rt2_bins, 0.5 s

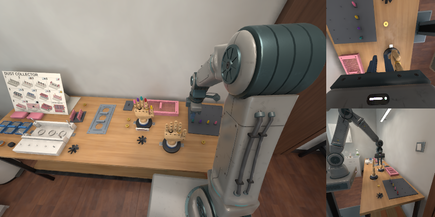R 462 50 227, 0 -1 -100, -100 -1 0, 20. Base. Camera 2 158 785, 66 7 -75, 10 -99 0

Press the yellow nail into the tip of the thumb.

0 176 65 74 128 129 126 209 128 128 128
